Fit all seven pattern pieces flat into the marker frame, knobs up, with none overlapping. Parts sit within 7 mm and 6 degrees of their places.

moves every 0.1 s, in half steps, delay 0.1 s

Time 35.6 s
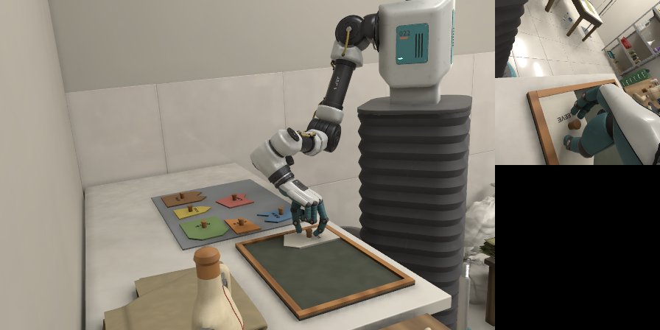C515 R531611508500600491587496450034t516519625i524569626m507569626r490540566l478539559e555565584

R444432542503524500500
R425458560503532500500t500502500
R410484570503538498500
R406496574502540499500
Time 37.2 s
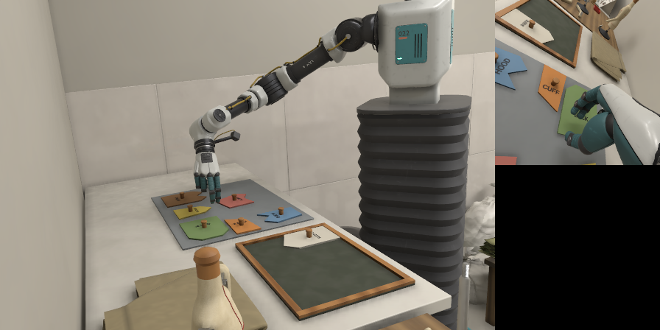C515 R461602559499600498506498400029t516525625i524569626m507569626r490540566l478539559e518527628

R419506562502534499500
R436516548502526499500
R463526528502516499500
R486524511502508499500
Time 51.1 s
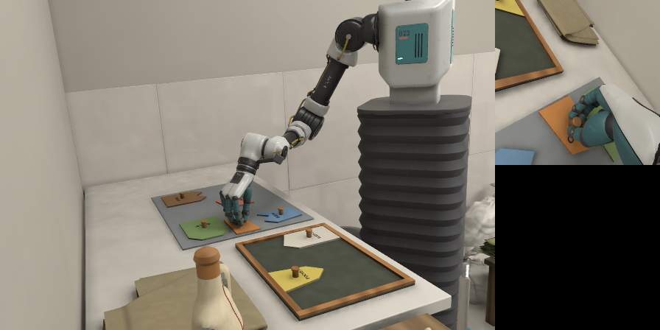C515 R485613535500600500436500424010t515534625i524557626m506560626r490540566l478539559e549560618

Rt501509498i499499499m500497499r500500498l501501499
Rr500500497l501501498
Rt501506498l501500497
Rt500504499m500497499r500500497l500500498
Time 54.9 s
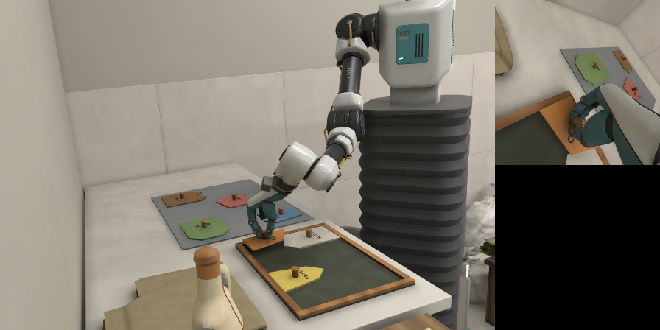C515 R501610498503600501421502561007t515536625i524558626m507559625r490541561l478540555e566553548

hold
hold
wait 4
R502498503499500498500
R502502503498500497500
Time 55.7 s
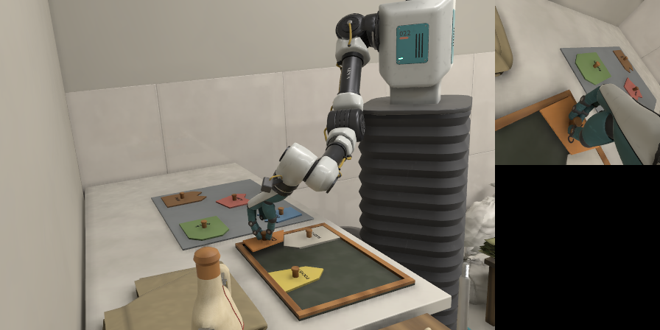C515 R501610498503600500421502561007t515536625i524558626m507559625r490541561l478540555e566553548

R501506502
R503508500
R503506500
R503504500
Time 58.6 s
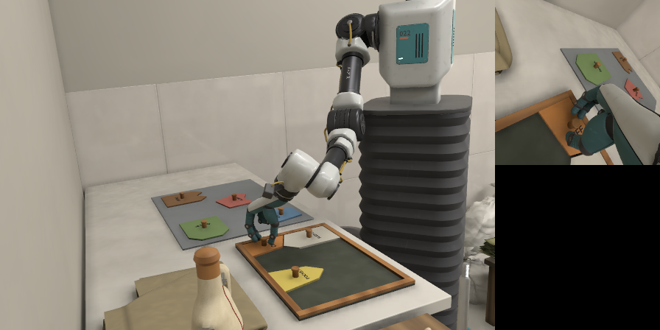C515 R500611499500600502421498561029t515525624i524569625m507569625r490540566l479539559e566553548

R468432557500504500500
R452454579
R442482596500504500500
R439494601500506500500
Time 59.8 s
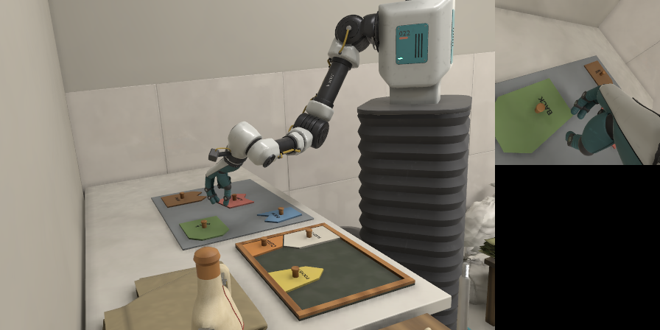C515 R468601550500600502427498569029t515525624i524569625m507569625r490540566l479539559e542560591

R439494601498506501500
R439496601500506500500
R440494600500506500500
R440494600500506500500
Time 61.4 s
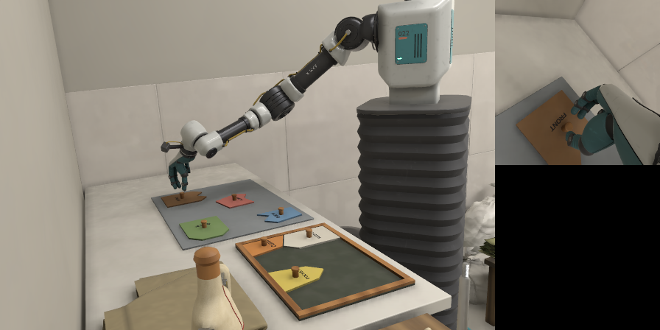C515 R431606608500600500436500576029t515525624i524569625m507569625r490540566l479539559e523540617

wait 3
R506496498
hold
hold
R502494499
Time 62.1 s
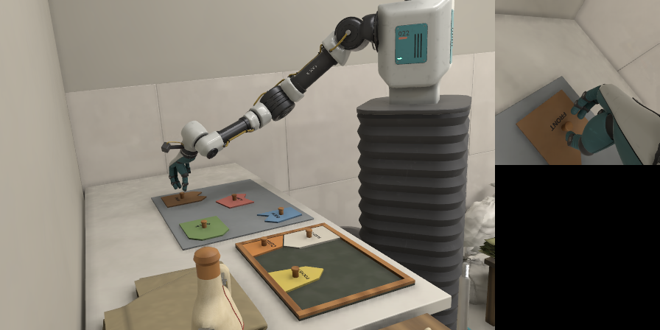C515 R432606608500600500436500576029t515525624i524569625m507569625r490540566l479539559e523540617

hold
hold
R504504499t500504500i500496500m500495500
R504514499498500501500
R504524499i500496500m500495500
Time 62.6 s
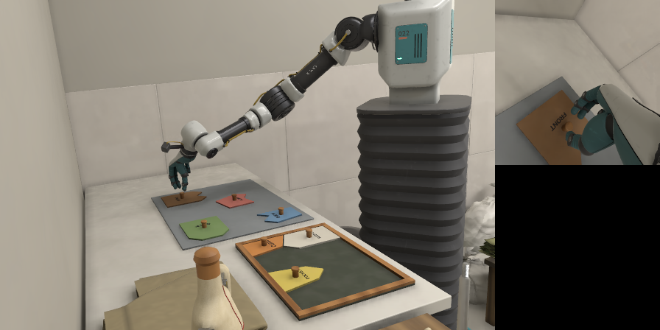C515 R432607607500600500436500576025t515527624i524567625m507566625r490540566l479539559e524541616

R504526499t500503500i500496500m500495500
R504522499t500503500i500496500m500495500
R504514499t500503500i500496500m500495500
R503504500t500503500i500496500m500495500
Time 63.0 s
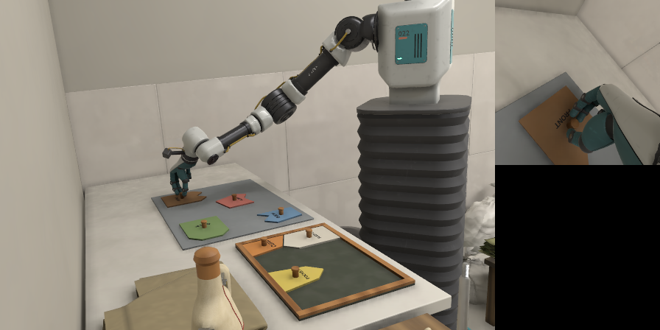C515 R432613607500600500436500576015t515530624i524562625m507560625r490540566l479539559e524543612

R502498499t500504500i500496500m500495500
Ri500495500m500495500
Rt500499500i500495500m500500499
Ri500495500
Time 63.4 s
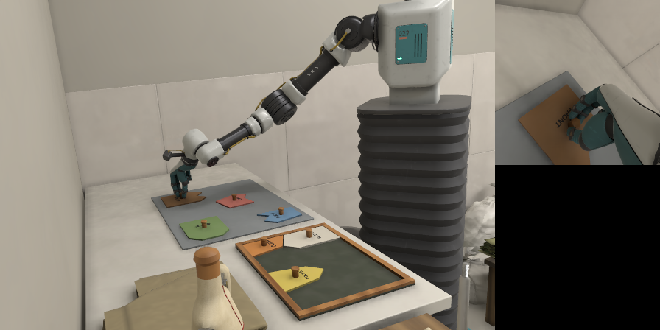C515 R432613607499600500436500576009t515532625i524557626m507556626r490540566l479539559e524543611

Rt500505499i500499500m499497499
Rt501508498i499500499m499496499r500500498l500500498
Rr500500497
Ri499499499l500500497
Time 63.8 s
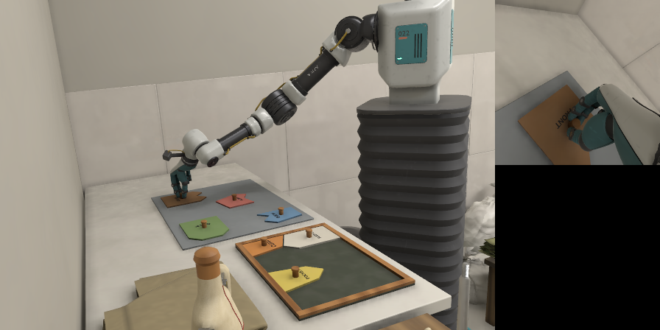C515 R432613607499600500436500576008t515533624i524556626m506556625r490540565l479539558e524543611

Rt500504499i500498499m500497499r500500497
Rr500501498l500501498
R504494499r500501498
R503490500
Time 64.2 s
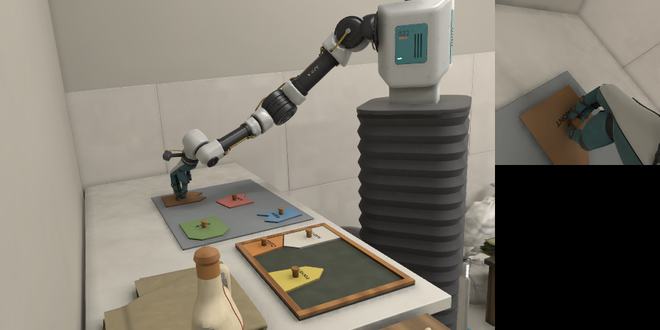C515 R432613607499600500436500576008t515533624i524557625m506555625r490541562l478540556e524543611

R503478500
R503462500
R508444491500496500500
R517428480502488499500
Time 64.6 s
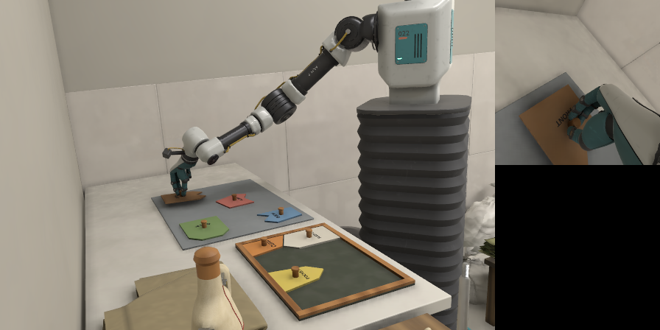C515 R432609607499600500435500576007t515533624i524557625m506555625r490541561l478541555e524541617

R531432461502478499500
R546452445500466497500t499505499m500497498
R556476432499460498500r500501499l501500499
R560488427499458498500m500497499
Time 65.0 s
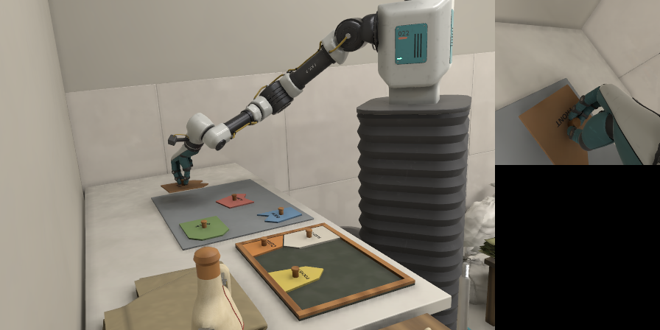C515 R438599599500600501424500564007t515534624i524557625m506555625r490541561l478541555e524534630

R559496425499458498500i499497499
R556498425500456497500
R554498426500456500500
R557496427500458500500
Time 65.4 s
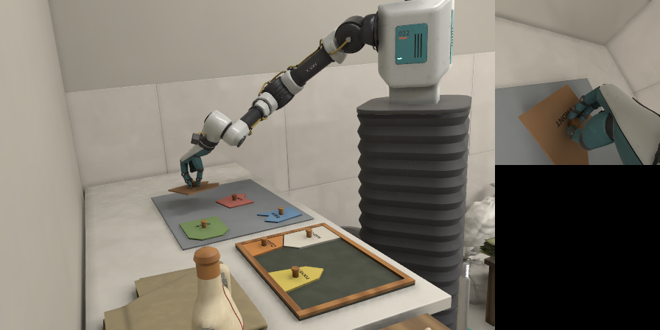C515 R449598585501600501408500540007t515534624i524557625m506555625r490542560l479541554e527535635

R557496429500458500500
R556498428499458498500
R556498428499458498500
R556496425499458498500
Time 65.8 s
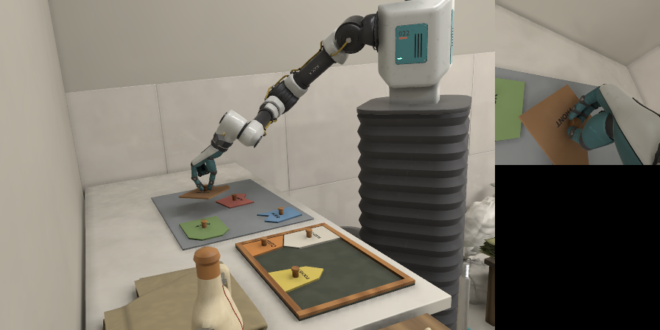C515 R460598571500600501401500512007t515534624i524557625m506555626r490542560l479541554e532540634

R556496425500458500500
R556498425500458500500
R557498427500458500500
R557498427500456500500
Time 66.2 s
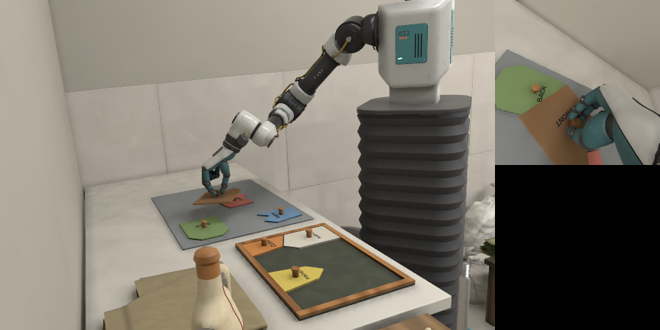C515 R471598557500600501401500483007t515534624i524557625m506555626r490542560l479541554e538549629

R556496428500456500500
R556498428500458500500
R557498427500458500500
R557498427500458500500
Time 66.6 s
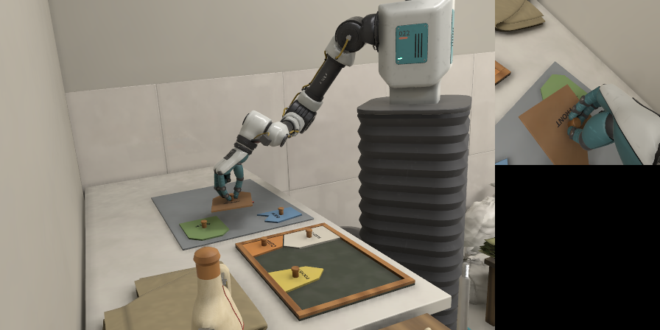C515 R482598543500600502410500456007t515534624i524557625m506555626r490542560l479541554e546558621

R557496427500458500500
R557496427500458500500
R557496427500456500500
R556498428500456500500
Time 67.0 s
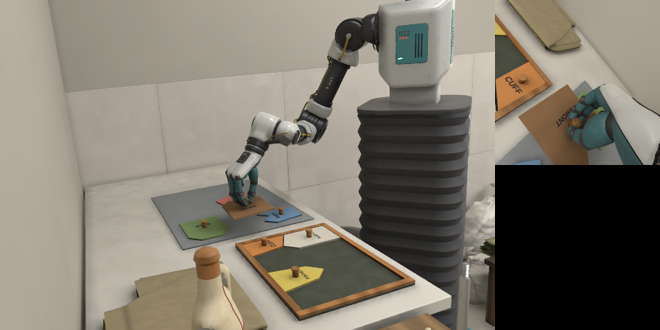C515 R493598528499600502427501432007t515534624i524557625m506555626r490542560l479541554e554565610

R556498428500458500500
R556498428500458500500
R556498428500458500500
R557498429500458500500
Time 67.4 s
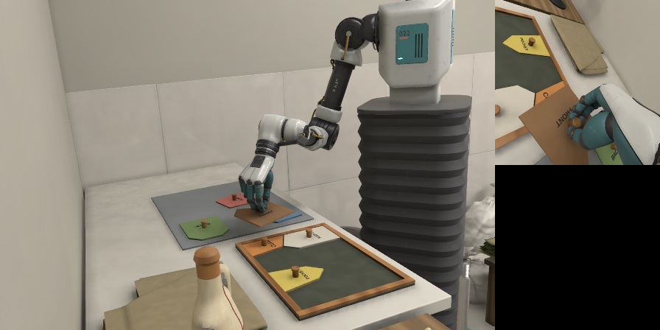C515 R503598514499600502450501414007t515534624i524556625m506555626r490542560l479541554e561568596

R557496429500458500500
R557496429500458500500
R556496428500458500500
R558496428500456500500
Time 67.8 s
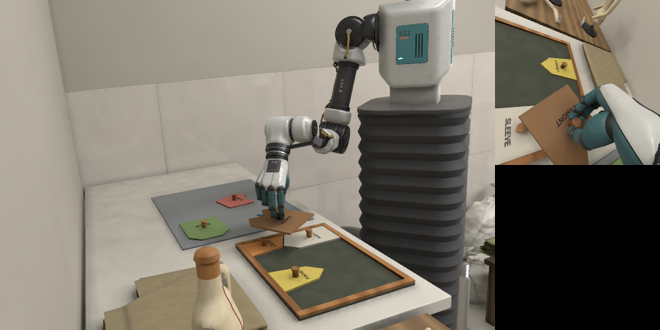C515 R514598500498600502476501403007t515534624i524556625m506555626r490542560l479541554e567568583

R557496429500458500500
R557496429500458500500
R557496429500458500500t500504499i499498500m500496498
R558496428500456500500
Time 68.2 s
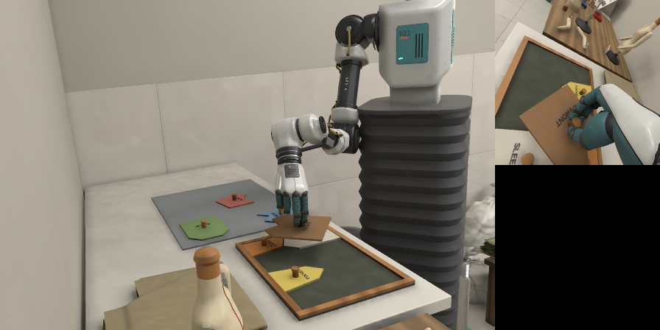C515 R525599486498600501505501400007t515534624i524556625m506555626r490542560l479541554e571565569

R558496428500458500500
R557496429500458500500
R555496431500458500500
R555496431499458498500
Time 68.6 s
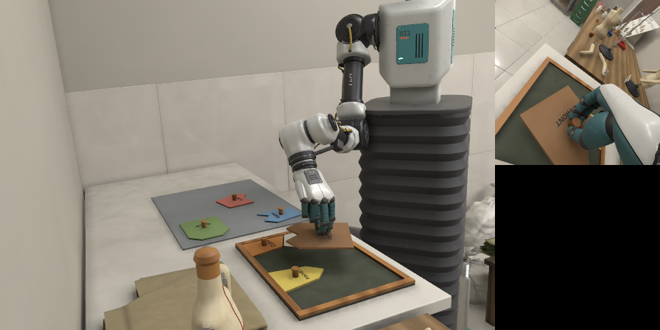C515 R536599472497600501534502406007t515534624i523557626m506554625r490542560l479541554e573559555

R557502429497460500500
R555510431498460501500
R548524444498466501500
R535538461498474501500
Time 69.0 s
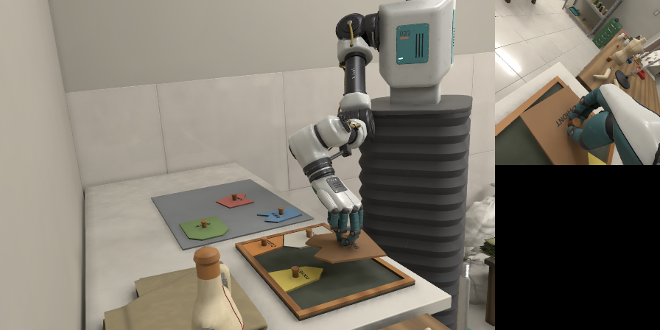C515 R547600458497600500558502419007t515534624i523557626m506554625r490542560l479541554e572549542

R518544481498486501500
R510536493
R504522499
hold
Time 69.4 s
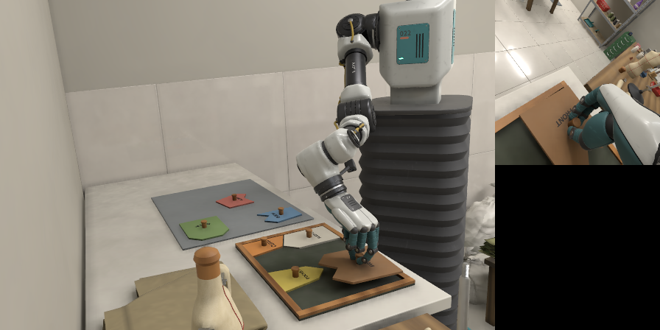C515 R550609454497600499566501425007t515534624i523557626m506554625r490542560l479541554e571546538

hold
hold
hold
R501498502
hold
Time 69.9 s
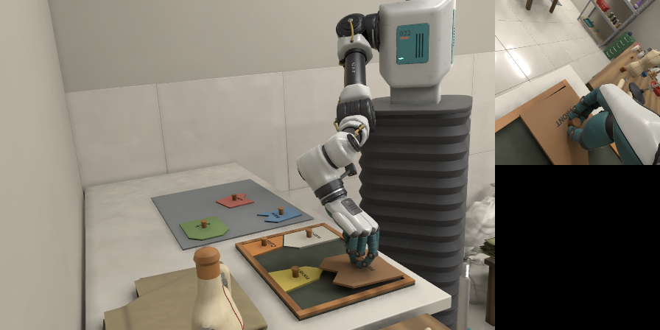C515 R550609454497600499565501424007t515534624i523557626m506554625r490542560l479541554e571546538

hold
R501496502
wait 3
R503498500506496501500
R502498499510494503500
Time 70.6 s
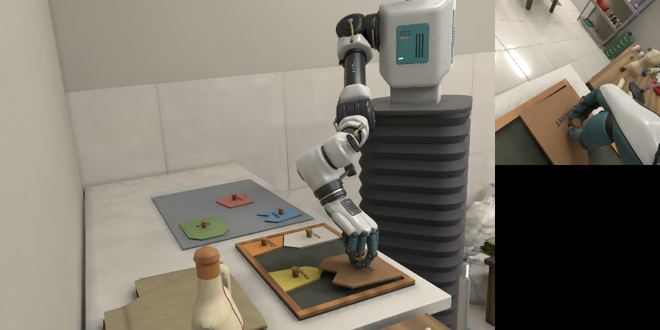C515 R550610454497600500566502425007t515534624i523557626m506554625r490542560l479541554e571545538

R502498499510494503500
R503500500
R504504502503498500500
R503506500
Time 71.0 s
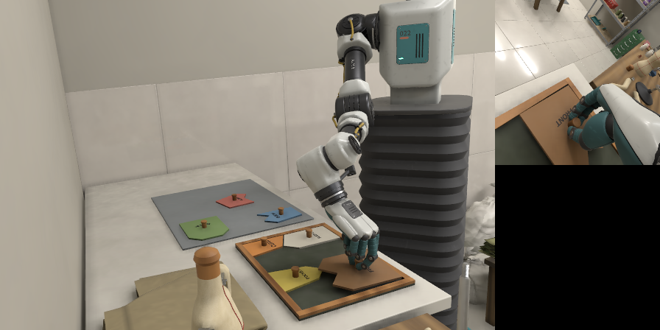C515 R550611454496600504568506427007t515534624i523557626m506554625r490542560l479541554e569541535

R503506500
R503506500
R506502498
R510500497
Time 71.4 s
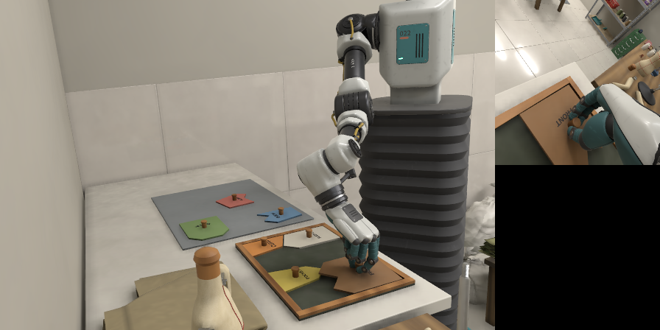C515 R550612454496600505568506427007t515533624i523557626m506554625r490542560l479541554e569540534

R509500498498500497500
R504502502496500495500
R501506504495500494500
R502506503498500494500
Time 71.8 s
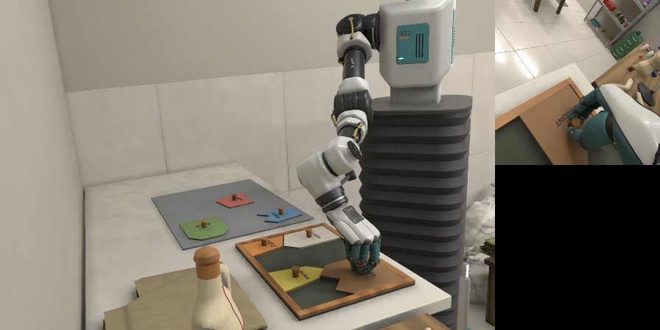C515 R551613454499600503568503427007t515533624i523556626m506554625r490542560l479541554e568540534

R501502502
hold
hold
hold
Rt500503500i500499500m500499500
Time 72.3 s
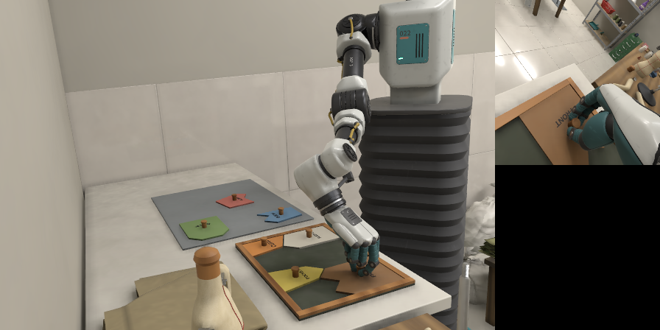C515 R550614454500600503568502427008t515532625i523556626m506554625r490542560l479541554e567538533

Rt500501500i500499500m500499500
Rt500498500i500502500m500502500
Rt500496500i500505500m500505500
Rt500490499i501513500m500515500r500499501l500500501
Ri500512499m500515500r500500502l500499502
Rt500496500i500508500m500510501r499500503l500500503
Rt500501500i500502500r499500503
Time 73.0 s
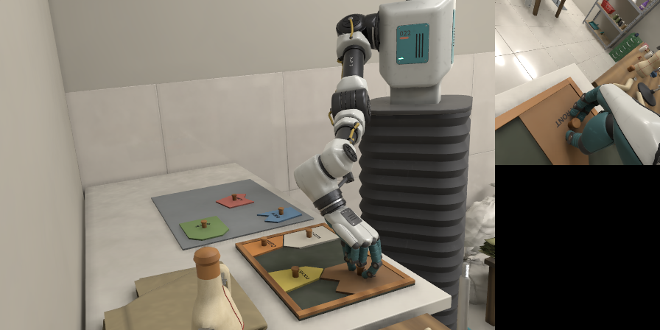C515 R550614454500600503568502427030t515523624i524568625m506568625r490541562l479540556e567538533

Rt500502500l500500502
R504492502m500499500r500500502
R504486502
R504476502r500500501l500499501
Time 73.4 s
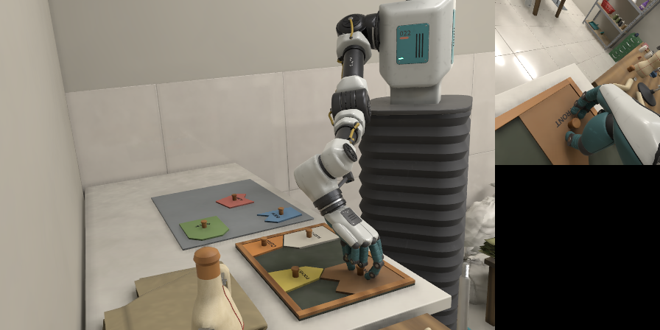C515 R551614454500600503568502427029t515525624i524569626m506569626r490541564l478540558e567539534

R499460508498498501500r500499501
R491440522
R478438547500492500500r500499501l501500501
R464456578500488500500
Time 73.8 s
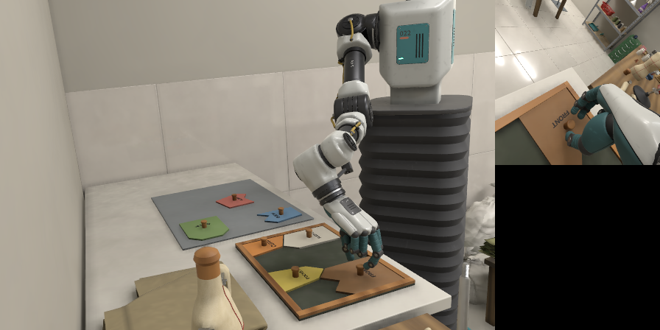C515 R549605456500600502569501428029t515525624i524569626m506569626r490540566l478539559e569546539

R452476599500484500500
R446492608500482500500
R445496609502480499500
R446500611502480499500
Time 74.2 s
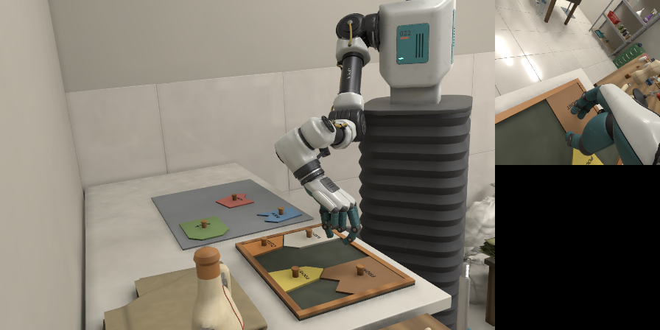C515 R540601475499600501577501436029t515525624i524569626m506569626r490540566l479539560e564556553

R446498611502480499500
R446498611500480500500
R446498611500482500500
R446498611500482500500
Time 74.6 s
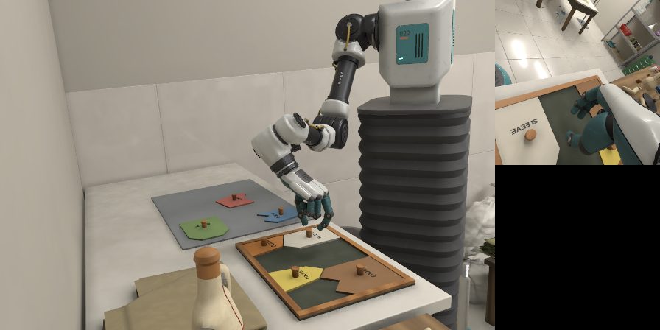C515 R529601496499600501584501446029t515525624i524569625m506569626r490540566l479539560e553560570

R445498609502482499500
R445496609502480499500
R445498609500480500500
R446498608500482500500
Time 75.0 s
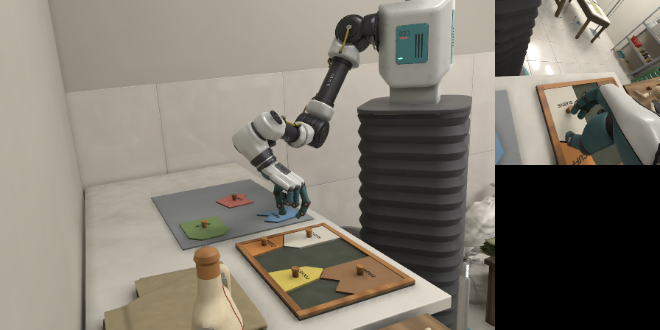C515 R517601518499600501591501458029t515525624i524569626m506569626r490540566l479539560e541559588

R445498609500482500500
R446496611500482500500
R446498611500482500500
R446498608502482499500
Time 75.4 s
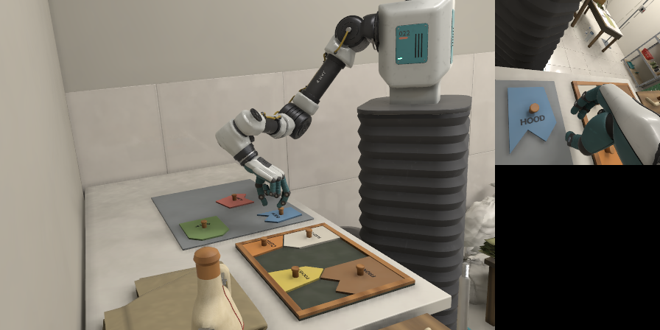C515 R506601539499600500595501469029t515525624i524569625m506569626r490540566l479539560e531551607

R446498608502482499500
R445496609500480500500
R445496609500480500500
R446496608500482500500
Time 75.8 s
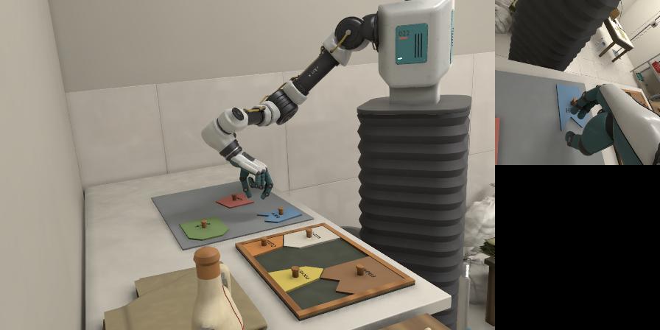C515 R495601561499600500598501482029t515525624i524569625m506569626r490540566l479539560e523539619

R446498608500482500500
R446498608500482500500
R454504598500484500500
R460514583500486500500
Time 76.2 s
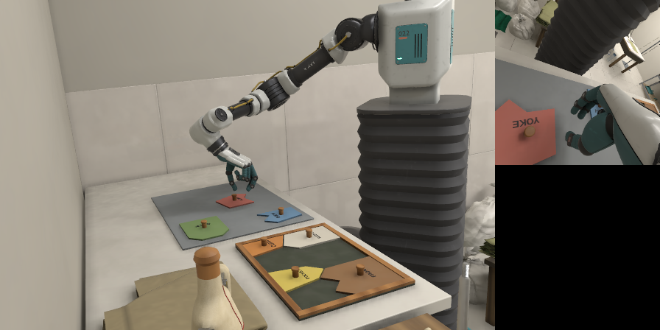C515 R484602582500600499600500494029t515525624i524569625m506569626r490540566l479539560e519530626

R475524557500490500500
R488524527
R498518507
R503508498
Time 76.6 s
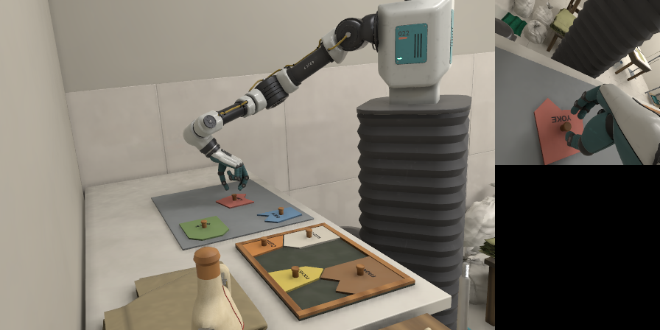C515 R479606592500600499600500499029t515525624i524569625m506569626r490540566l479539560e520533624

hold
hold
hold
hold
hold
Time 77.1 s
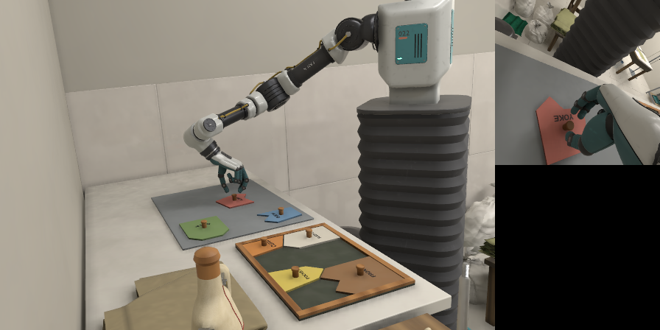C515 R479607592500600499600500499029t515525624i524569625m506569626r490540566l479539560e520533623

R503496498
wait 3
R502502499t500504500i500495500m500494500
R503512498503500500500
R503520498t500504500i500494500m500494500
R502522499t500504500i500494500m500494500
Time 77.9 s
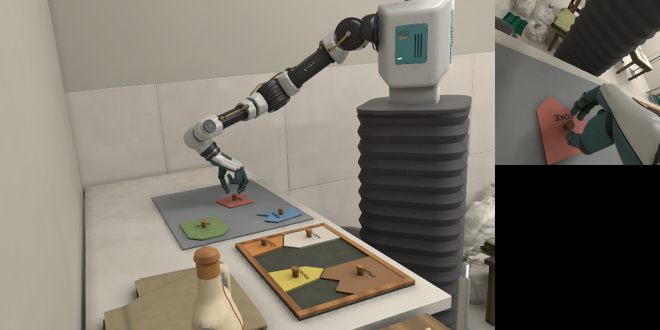C515 R479609592500600500600500500021t515528624i524565626m506564626r490540566l479539560e521536621

R502518499i500494500m500494500
R503512500t500503500i500494499m500494499
Rt500504500i500494499m500494499
Rt500499500i500495500m500494500
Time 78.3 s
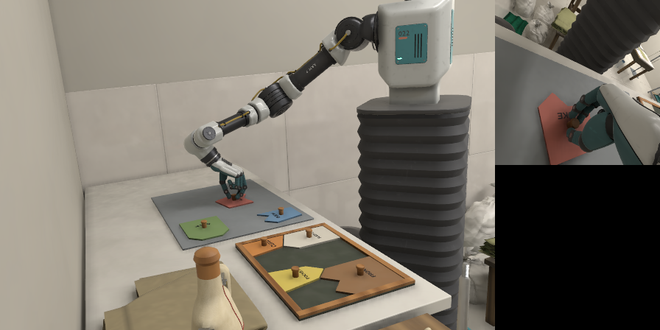C515 R479613592500600500600500499011t515531624i524558625m506557625r490540566l479539560e522538618

Ri500498500
Rt500504499i499500500m500500499
Rt500508498i499500499m500501498r500500497l500500498
Rm500500499
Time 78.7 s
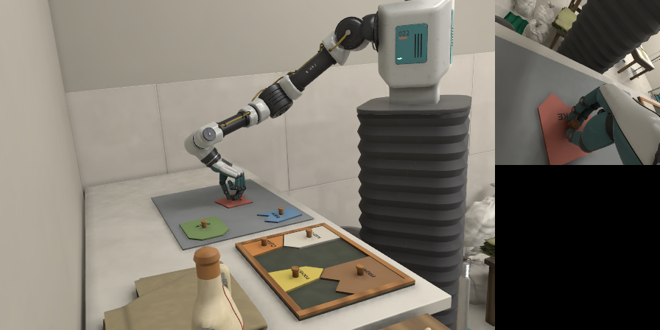C515 R479613592500600500600500500009t515531624i524556625m506554625r490540566l479539560e522538618

Rt500506499i500498499r500500497l500500497
R504496499t500504499m500497499r500501498
Rr500501498l500501498
Rr500501498
R502496499
